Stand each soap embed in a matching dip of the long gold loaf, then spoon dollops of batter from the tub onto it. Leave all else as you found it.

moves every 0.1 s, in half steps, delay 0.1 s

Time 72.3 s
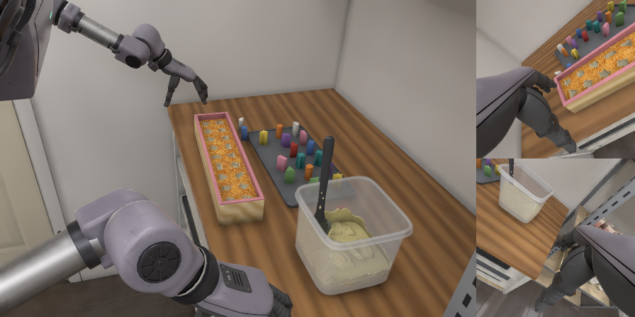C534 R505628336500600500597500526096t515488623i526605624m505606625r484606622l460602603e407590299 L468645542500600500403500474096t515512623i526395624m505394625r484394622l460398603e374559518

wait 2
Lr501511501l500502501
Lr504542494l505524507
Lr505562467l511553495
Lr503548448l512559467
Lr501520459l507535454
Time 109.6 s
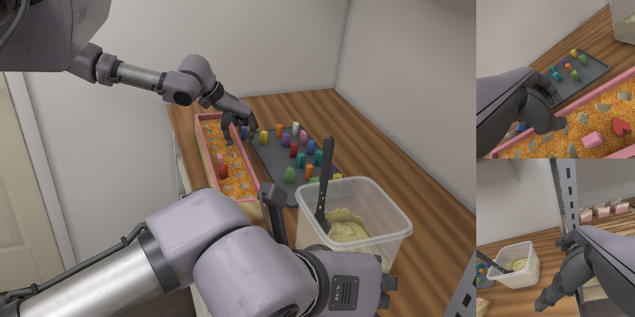C534 R534601339503568573599507489096t515488623i526605624m505606625r484606622l460602603e429577285 L512646490506600496402505479031t515476625i522431625m505430625r489460566l473462559e403583484

L610498580504504504500
L612498582504504502500
L612500580502506502500
L612500584504506502500
L610500582504504504500
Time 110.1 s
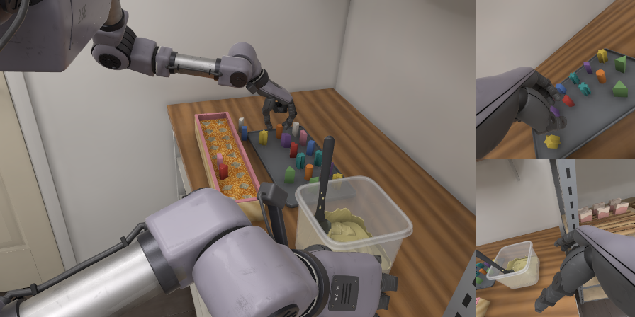C534 R534601339503568573599507489096t515488623i526605624m505606625r484606622l460602603e429578285 L540647511502600498401502485031t515476625i522431625m505430625r489460566l473462559e432587497

L601514571504504502500
L583538558504504502500
L554556539
L525556517
L506544504
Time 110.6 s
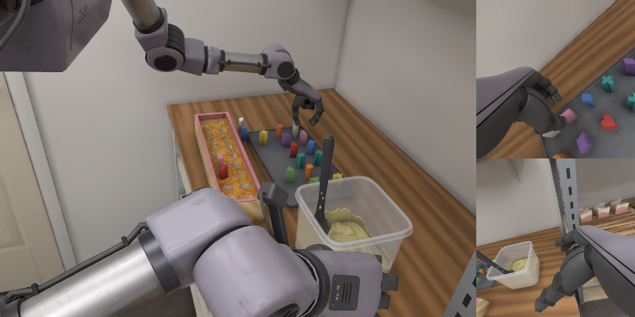C534 R534601339503568573599507489096t515488623i526605624m505606625r484606622l460602603e429578285 L561654527500600499401500488031t515476625i523430625m505430625r489460566l473462559e463587495

hold
hold
hold
hold
L498516500500486500500t500496500i500503500m500503500
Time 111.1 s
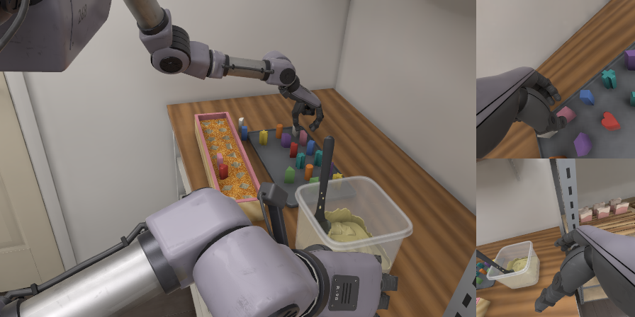C534 R534601339503568573599507489096t515488623i526605624m505606625r484606622l460602603e429577285 L561658527500600500401500487031t515476625i523430625m505430625r489460566l473462559e466587492

L498528500500474500500t500494500i500504500m500505500
L498530498498478500500t500494500i500504500
L500520500t500495500i500504500m500505500
Lt500495500i500504500m500505500
Lt500495500i500504500m500505500
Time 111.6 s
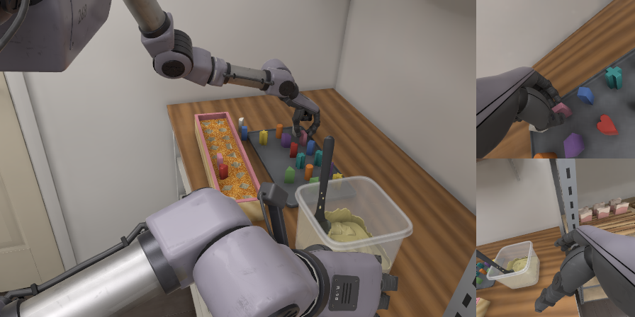C534 R534601339503568573599507489096t515488623i526605624m505606625r484606622l460602603e429577285 L561663527500600499403500475017t515468625i522436625m505437625r489460566l473462559e468588489

Lt500495500i500504500m500505500
Lt500495500i500504500m500505500
Lt500499500i500504500m500501500
Lt500496499i500501500m500501499
Lt501491497i500502499m500503498r500500498l500500499
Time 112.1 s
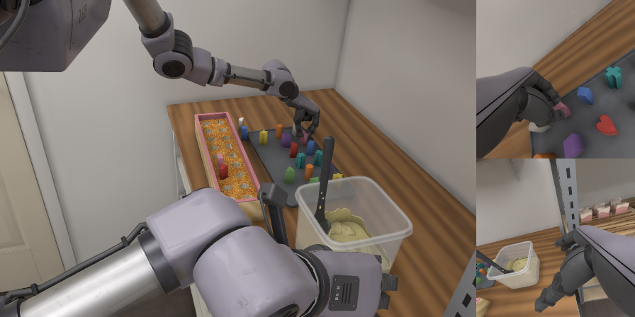C534 R534601339503568573599507489096t515488623i526605624m505606625r484606622l460602603e429577285 L561663527500600499403500475009t515465625i522441626m505441626r489460566l473462559e468588489

L500498500t501487495i500504498m500505497r500500497l500500497
L500478500i500505498m500506498r500500497
L498452500t501489496i500506498m500506498r500500497l500500498
L482418495r500500497l500500498
L463400488r500500497l500500498
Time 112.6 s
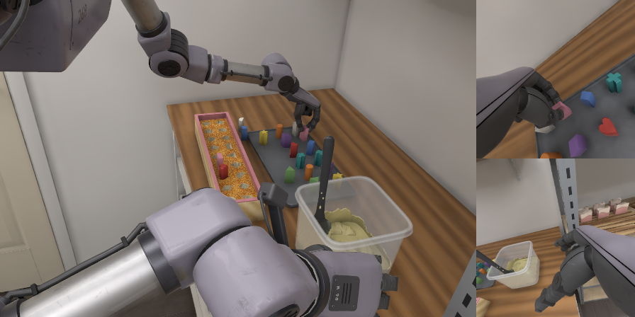C534 R534601339503568573599507489096t515488623i526605624m505606625r484606622l460602603e429577285 L561657527500600500403500475007t515463624i522440625m505441625r489460562l473462556e466588490

L427408474500502502500
L398430463500504502500m500506497r500499497l500499498
L378466452500506500500
L376488452498506500500
L374500450r500499498l500499498
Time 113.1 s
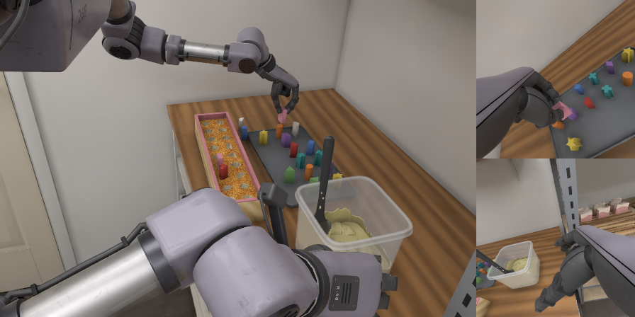C534 R534601339503568573599507489096t515488623i526605624m505606625r484606622l460602603e429577285 L538639518500600501403501477007t515463624i522440625m505442625r488459558l473461553e437583504

L374502454498504502500
L374502452498506500500
L382502456
L408510465498504500500
L443516477
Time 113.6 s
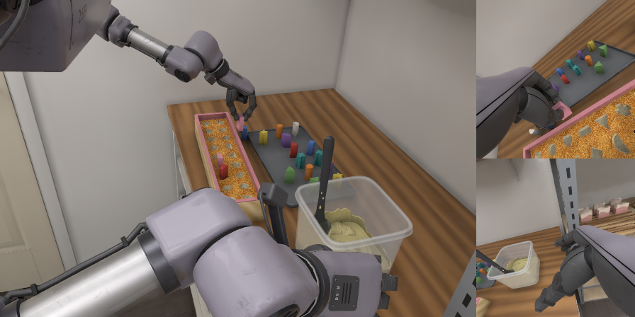C534 R534601339503568573599507489096t515488623i526605624m505606625r484606622l460602603e429577285 L508639507501600500402501481007t515463624i522440625m505442625r488458556l472460552e409564512

L473512489
L490506498
hold
L500500500
hold
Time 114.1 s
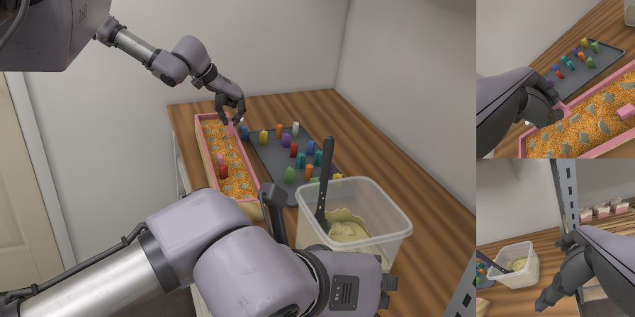C534 R534601339503568573599507489096t515488623i526605624m505606625r484606622l460602603e429577285 L503641505500600500402500481007t515463624i522440625m505442625r488458556l472460552e403562511

hold
L498514498500508494500
L496528498500516490500
L496538500500514492500
L500536500
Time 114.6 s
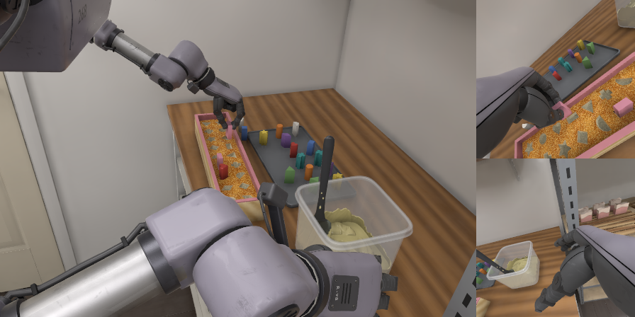C534 R534601339503568573599507489096t515488623i526605624m505606625r484606622l460602603e429577285 L502645504505600500401505488007t515463624i522440625m505442625r488458556l472460552e402563509

L500532500
L500528500
L500522500
L502516498
L500514500
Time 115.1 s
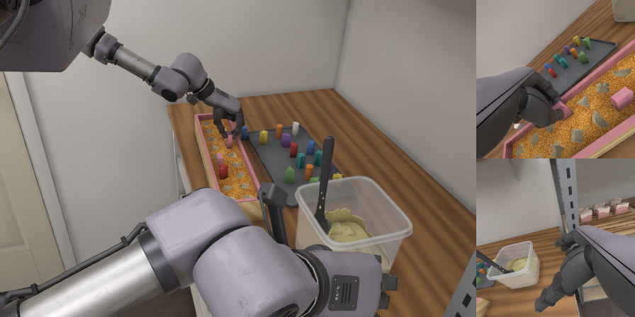C534 R534601339503568573599507489096t515488623i526605624m505606625r484606622l460602603e429577285 L502652504505600500401505490007t515463624i522440625m505442625r488458556l472460552e402570502

L500512502
hold
hold
hold
Lt501493498i500505498m500505498r500499500
L500502500t500497499i500502499m500502499r500499500
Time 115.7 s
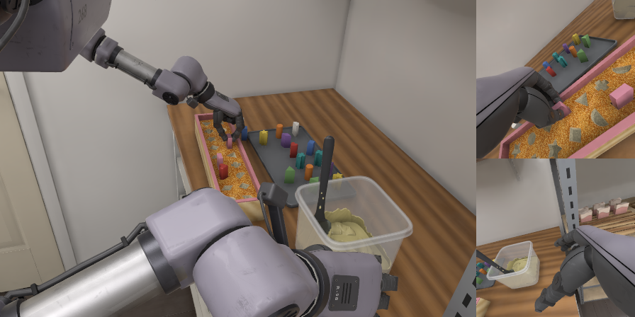C534 R534601339503568573599507489096t515488623i526605624m505606625r484606622l460602603e429577285 L502654504505600500401505489007t515463624i522440625m505442625r488458556l472460552e402572500

Lt500500499i500499500m500499500r500501500
Lt500500499r500501500
Lt500501500i500499500m500499500
Li500499500m500499500
Lt500503500i500497500m500497500
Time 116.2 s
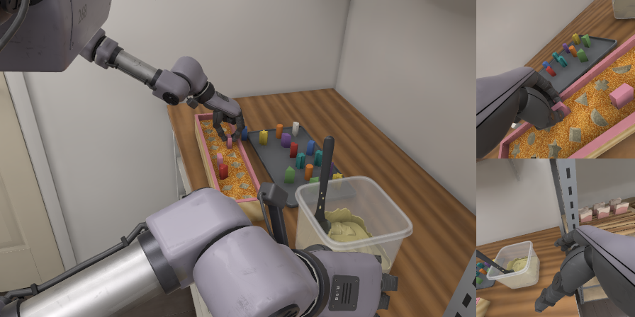C534 R534601339503568573599507489096t515488623i526605624m505606625r484606622l460602603e429577285 L502655505505600500401505489011t515465624i522439625m505440625r488458556l472460552e402572500

Lt500507500i501493500m500494500r500501503l500501502
Lt500510500i501490500m500491500r500501505l500501504
Lt500509500i501493500r500502506l500501505
Li500498500r500501506l500501505
hold
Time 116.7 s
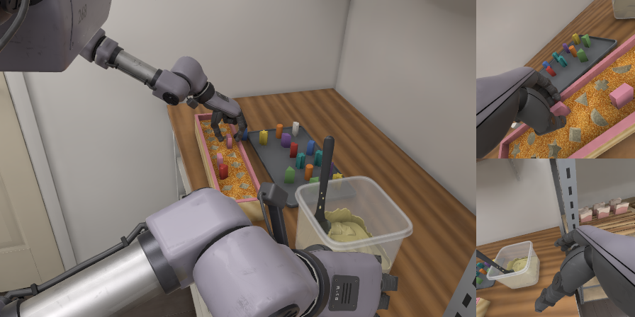C534 R534601339503568573599507489096t515488623i526605624m505606625r484606622l460602603e429577285 L502655504505600500401505489031t515476624i523429625m505431625r489460562l473462556e402572500

Lr500500503l500501502
Ll500500501
Ll500500501
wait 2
L500496500
L502490500
L518472507500504500500
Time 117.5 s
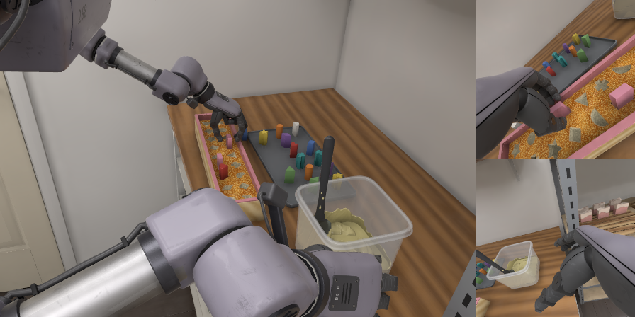C534 R534601339503568573599507489096t515488623i526605624m505606625r484606622l460602603e429577285 L502654504505600500401505489032t515477624i523430625m505430625r489460566l473462559e402572500

L543456518498508500500
L590460541494518502500
L623478562490528503500
L618490582488532503500
L581494596488530505500
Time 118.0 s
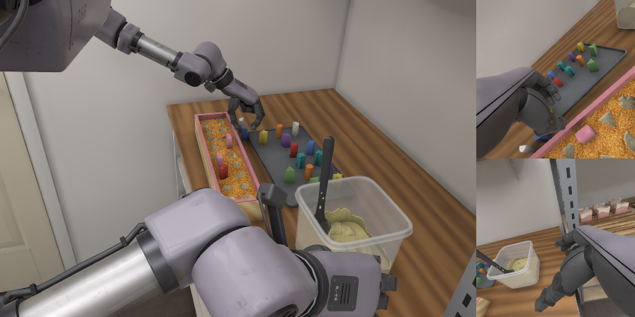C534 R534601339503568573599507489096t515488623i526605624m505606625r484606622l460602603e429578285 L518647512504600496400504501032t515477624i523430625m505430625r489460566l473462559e417569512

L521500609490528505500
L472500617490524505500
L434516619490518505500
L425540606492514504500
L434558575494510502500
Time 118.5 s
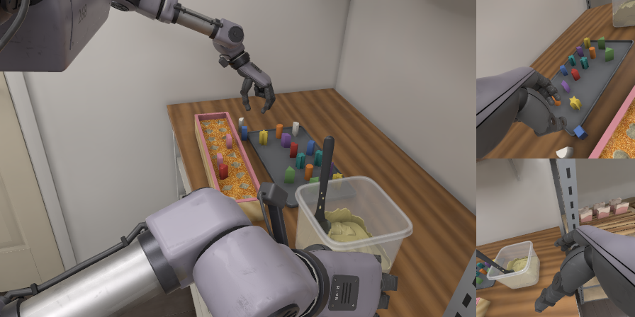C534 R534601340503568573599507489096t515488623i526605624m505606625r484606622l460602603e429577285 L521648539497599486403500523032t515477624i523430625m505430625r489460566l473462560e436559525

L464560532
L488546507
L498524498500500502500
hold
L500500502
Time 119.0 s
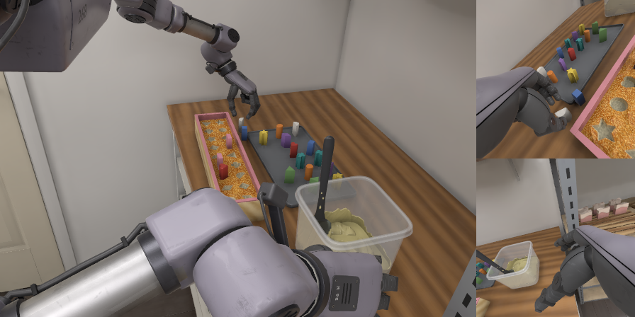C534 R534601339503568573599507489096t515488623i526605624m505606625r484606622l460602603e429577285 L513659549496598483404500527032t515477624i523430625m505430625r489460566l473462560e444566521

hold
hold
L500514500t500498500i500502500m500503500
L498526500500502500500t500496500i500504500m500505500
L498528498m500505500
L500518498t500497500i500504500m500505500
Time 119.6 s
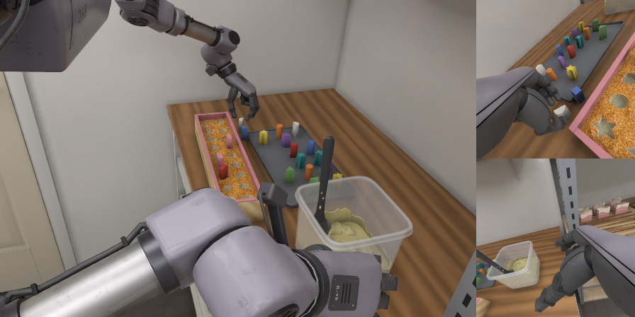C534 R534601339503568573599507489096t515488623i526605624m505606625r484606622l460602603e429577285 L512662549495598483404500528028t515475624i522432625m505433625r489460566l473462560e446568519

L500510500t500497500i500504500m500505500
Li500504500m500505500
Lt500497500i500504500m500505500
Lt500497500i500504500m500505500
Lt500497500i500504500m500505500
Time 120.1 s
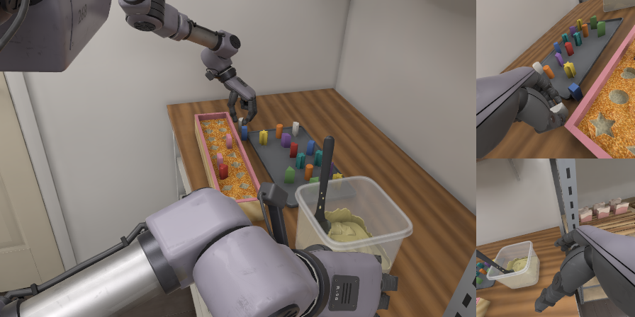C534 R534601339503568573599507489096t515488623i526605624m505606625r484606622l460602603e429577285 L512664549495598483404500528017t515471624i522438625m505441625r489460566l473462560e449570518

Lt500496500i500504500m500506499
Lt500501500i500504500m500500499
L500496500t500499500i500500499m500502499
L500476502t501494498i500501499m500503498r500500499l500500499
L500448500t501489497i500502499m500505498r500500497l500500497
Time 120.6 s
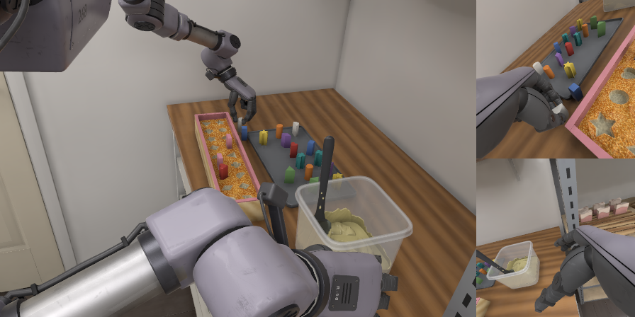C534 R534601339503568573599507489096t515488623i526605624m505606625r484606622l460602603e429577285 L512664549495598483404500528013t515471624i521442625m505444625r489460566l473462560e449569518

L505412486t501487497i500505499m500506498
L514394463500502500500t501489497r500500497l500500497
L526404427500506500500r500500497
L533432400498508500500m500507497r500500497l500500498
L532464379496508500500r500500497l500500498
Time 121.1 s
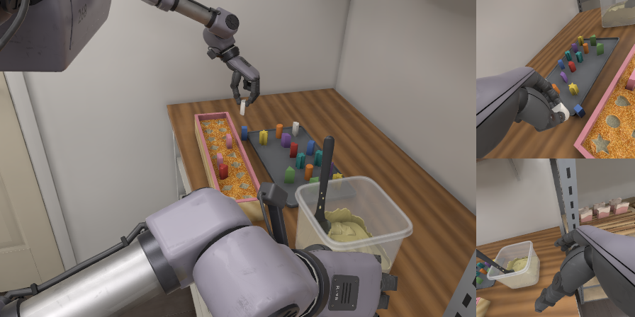C534 R534601340503568573599507489096t515488623i526605624m505606625r484606622l460602603e429577285 L515644542494599485404499529010t515468624i521442625m505444626r489460562l473462556e436550530

L526486379498508500500
L518500377498508500500m500506497r500499497l500499498
L512500380498508498500
L502500382498508498500
L490500385500508498500t500490497r500499499l500499499
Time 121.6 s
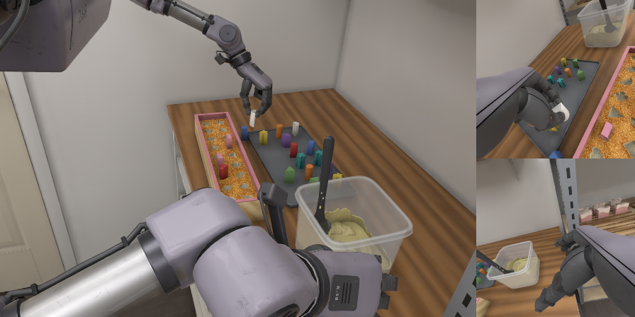C534 R534601339503568573599507489096t515488623i526605624m505606625r484606622l460602603e429578285 L521639512493598484407500536010t515468624i521442625m505445626r488459557l473462553e430554527

L478500387500508500500
L468500382500508500500
L464500388500508500500r500498499l500499499
L461502392500508500500
L466510416498506500500
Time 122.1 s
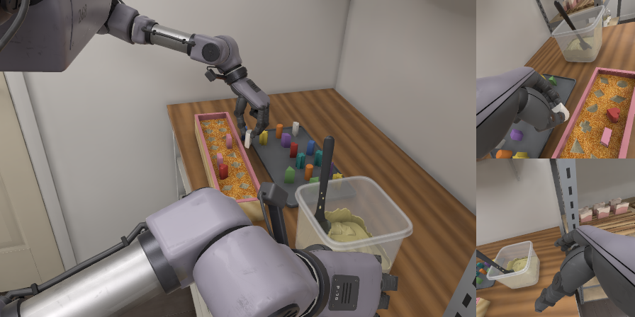C534 R534601339503568573599507489096t515488623i526605624m505606625r484606622l460602603e429578285 L515639482493599485410500543010t515468624i521442625m505445626r488458556l472460551e419572511

L477514447498504500500
L487512475
L497506490500502500500
hold
hold
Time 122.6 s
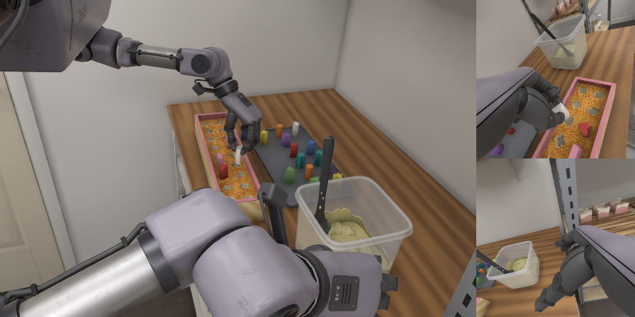C534 R534601339503568573599507489096t515488623i526605624m505606625r484606622l460602603e429577285 L509641469492598484411500546010t515468624i521442625m505445626r488457555l472460551e412581496

L502512498500510496500
L502524496500518490500
L502534496500514492500
L500536500
L500534500
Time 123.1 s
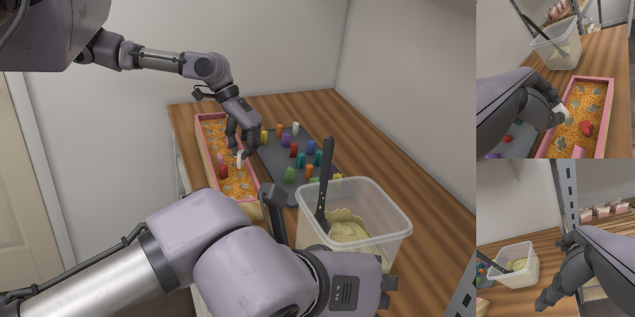C534 R534601339503568573599507489096t515488623i526605624m505606625r484606622l460602603e429577285 L510645469495599485415504553010t515468624i521442625m505445626r488457555l472460551e413583494

L500526500
L500520500
L500518500
L500516500
L500512500
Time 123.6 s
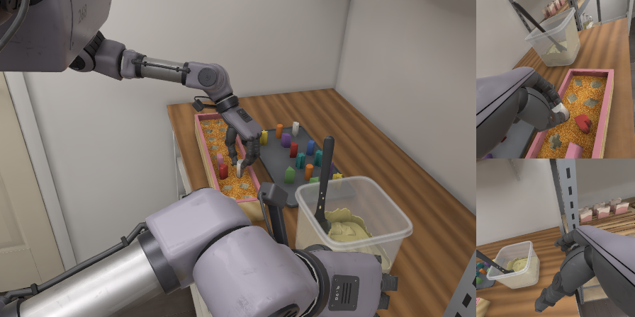C534 R534601339503568573599507489096t515488623i526605624m505606625r484606622l460602603e429577285 L510652469495599485415504553010t515468624i521442625m505445626r488457555l472460551e415586490

hold
L500502500
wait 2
Lt501492498i500504499m500504498
Lt500497499i500501499m500502499
Lt500501500i500499500m500499500
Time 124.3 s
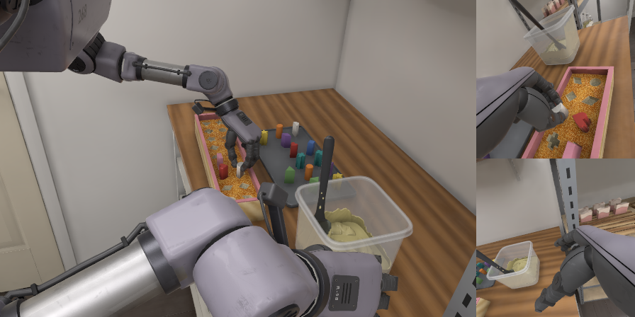C534 R534601339503568573599507489096t515488623i526605624m505606625r484606622l460602603e429577285 L510654469495599485415504553010t515468624i521442625m505445626r488457555l472460551e415586489

L500502500
Lt500501500i500499500m500499500
Li500499500m500499500
Lt500503500i500497500m500497500
Lt500506500i501493500m500492500r500501503l500501502
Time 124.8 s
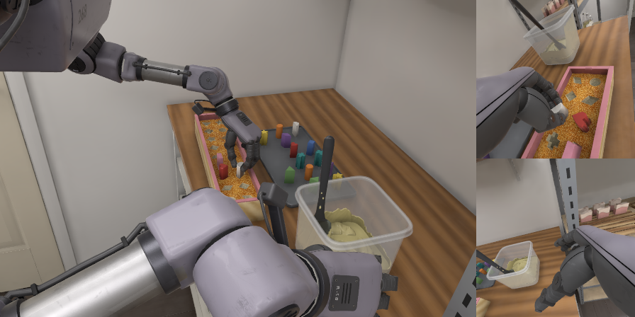C534 R534601339503568573599507489096t515488623i526605624m505606625r484606622l460602603e429577285 L510654469495599485415504553014t515470624i522440625m505442626r488457555l472460551e415586489

Lt500509500i501490500m500487499r500501505l500501504
Lt500506500r500501505l500501504
Lt500502500r500501505l500501505
Lt500499500r500501505l500501504
Lm500498501r500502504l500501503
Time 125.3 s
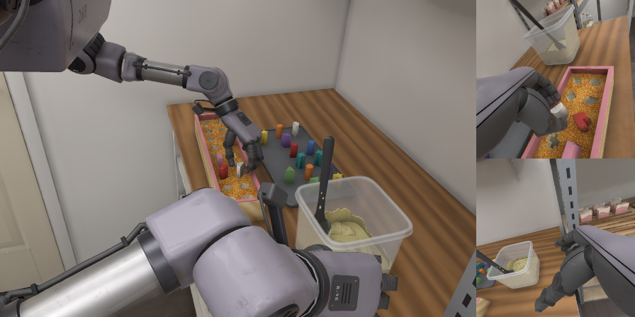C534 R534601339503568573599507489096t515488623i526605624m505606625r484606622l460602603e429577285 L510654469495599485415504553034t515478624i523430625m505430625r488458562l473462557e415586489

Ll500501502
Lr500501501
Lm500498501
L502500500
L502496500
L502490500
L510474502502500500500
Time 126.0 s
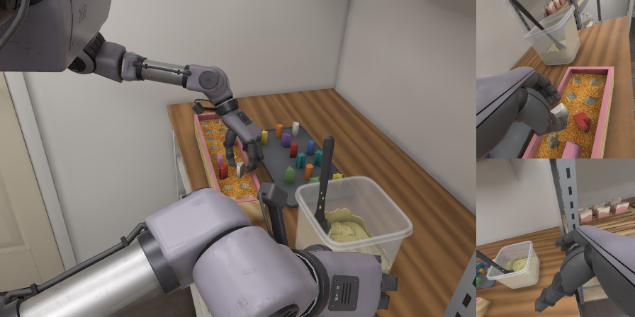C534 R534601339503568573599507489096t515488623i526605624m505606625r484606622l460602603e429577285 L510654469496599485415504553033t515477624i523429625m505429626r489460566l473463559e415586489

L524462505504500498500m500501500
L557464513508498498500
L589476520510498497500
L613490524512496497500
L619502526514496495500
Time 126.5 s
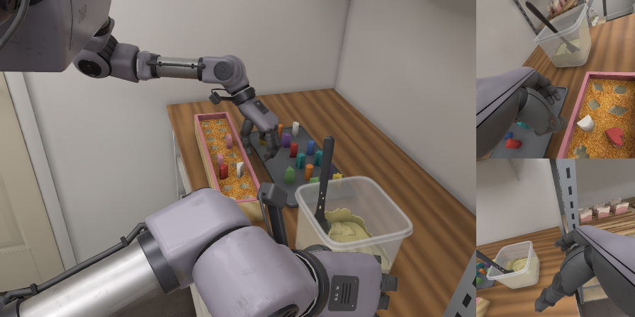C534 R534601339503568573599507489096t515488623i526605624m505606625r484606622l460602603e429578285 L524646472498600491415503553033t515477624i523429625m505429626r489460566l473463559e423589489

L603528521514496497500
L577550518510498497500
L540556510506498498500
L514548505
L500530500
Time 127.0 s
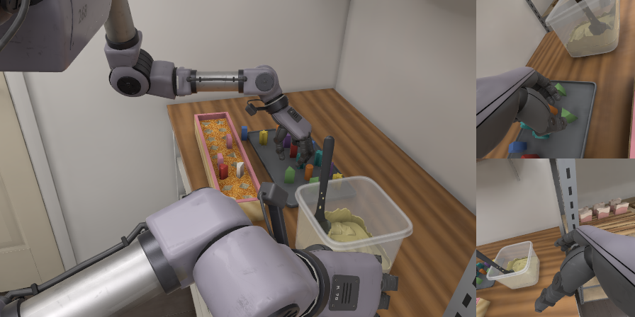C534 R534601339503568573599507489096t515488623i526605624m505606625r484606622l460602603e429578285 L544654477500600499414500551033t515477624i523429625m505429626r489460566l473463559e445596479

hold
hold
L500500500
L500502500t500499500i500501500m500502500
L502514500t500496500i500504500m500506500
L502524500502500500500t500496500
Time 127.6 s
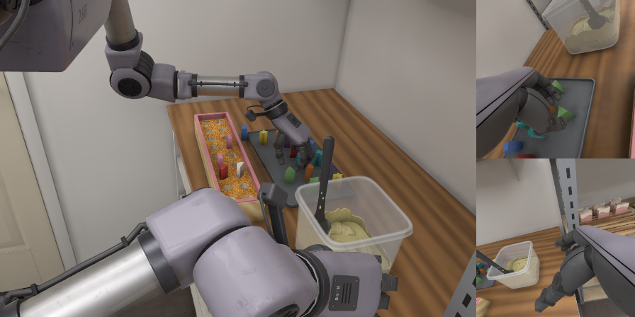C534 R534601339503568573599507489096t515488623i526605624m505606625r484606622l460602603e429577285 L544658477500600500414500550031t515477624i523430625m505431626r489460566l473463559e446596477

L502526498t500496500i500504500m500506499
L500520498t500496500i500504500m500506499
Li500504500m500505500
L500504502t500496500i500504500m500504500
Lt500496500i500505500m500504500
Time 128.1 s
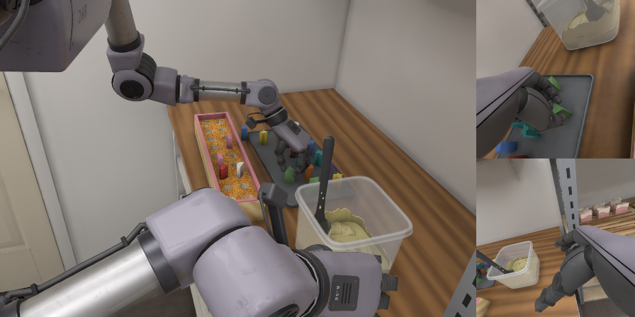C534 R534601339503568573599507489096t515488623i526605624m505606625r484606622l460602603e429577285 L544663477500600501414500550017t515471624i522437625m505440625r489460566l473463559e447597475

Lt500496500i500505500m500505500
Lt500501500i500505500m500505500
Li500499500m500505500
Lt500498499i500501499m500501499
L498498500t501491498i500503499m500501499l500500499
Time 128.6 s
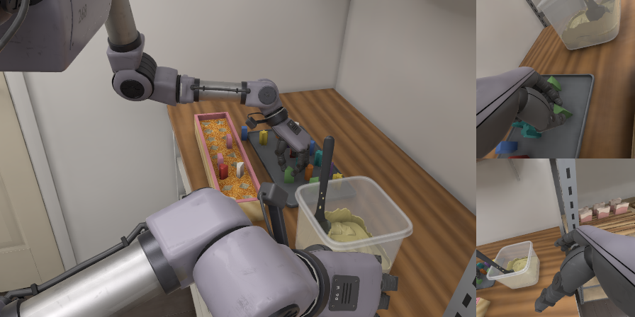C534 R534601339503568573599507489096t515488623i526605624m505606625r484606622l460602603e429577285 L544663477500600501414500550013t515471625i522441625m505445626r489460566l473463559e447597476

L500480500t501489498i500505499m500502498r500500497l500500497
L498458500m500504498
L490428505500502500500t500492498i500505498r500500497l500500497
L471408513500506500500m500505498r500500497
L443406525500512500500t500492498l500500498
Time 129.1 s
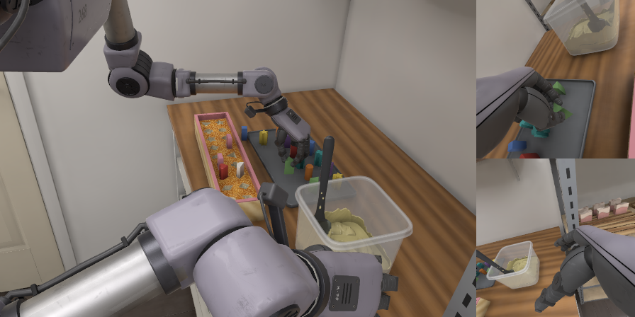C534 R534601339503568573599507489096t515488623i526605624m505606625r484606622l460602603e429577285 L543653478500600501414500551010t515467624i521441625m505444625r489460562l473463556e445596478

L414424534498520500500t501490497i500506498r500500497l500500498
L394456541498524502500t501489496m500506497r500499497l500499498
L386480544498528502500l500499498
L388496544498528500500t500489497r500499498l500499498
L398502541498524500500r500499498
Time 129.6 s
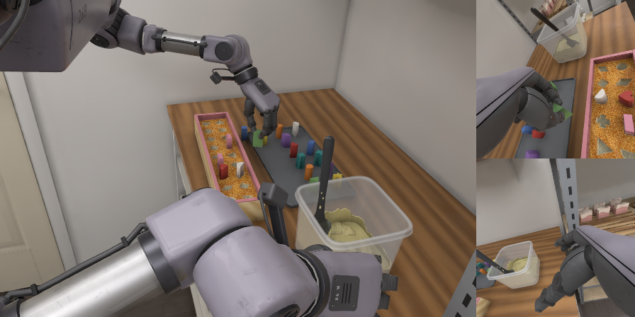C534 R534601339503568573599507489096t515488623i526605624m505606625r484606622l460602603e429577285 L519639487500600501425500566009t515467624i521441625m505445625r488459558l473462553e425577508

L420508532498518502500
L449516519498512502500r500499499l500499499
L478512509
L492506504
hold
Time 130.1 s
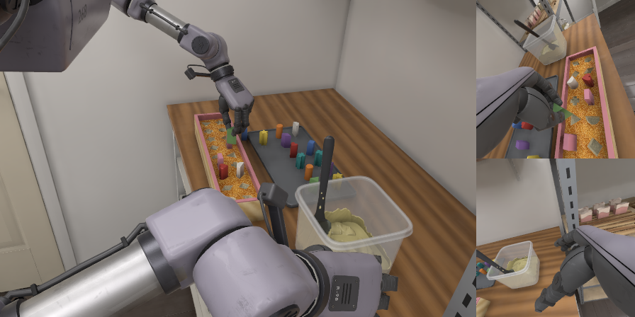C534 R534601339503568573599507489096t515488623i526605624m505606625r484606622l460602603e429577285 L505641493500600500433500575009t515467624i521442625m505445625r488458556l472461551e421553525

hold
L502512500502506498500
L502526500502510496500
L500536498
L500538500500502498500
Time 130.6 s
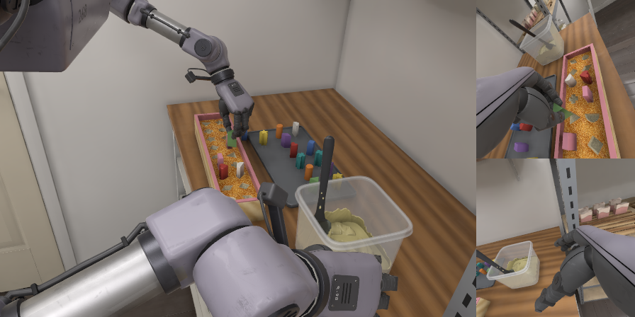C534 R534601339503568573599507489096t515488623i526605624m505606625r484606622l460602603e429578285 L505645493502600501437501577009t515467624i521442625m505445625r488458556l472461551e420557523

L500532500
L500526500
L500520500
L500518500
L500514500
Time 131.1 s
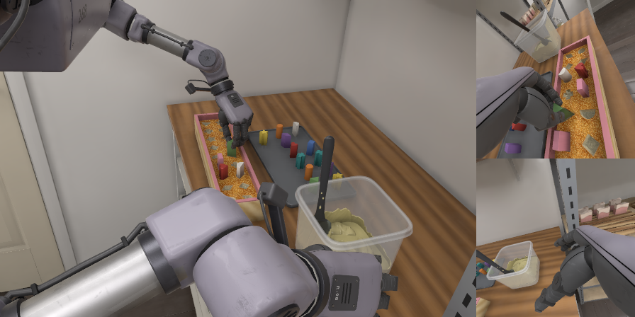C534 R534601339503568573599507489096t515488623i526605624m505606625r484606622l460602603e429577285 L505652493502600501437501577009t515467624i521442625m505445625r488458556l472461551e418567515

L500512500
hold
hold
hold
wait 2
Lt501495499i500503500m500503499
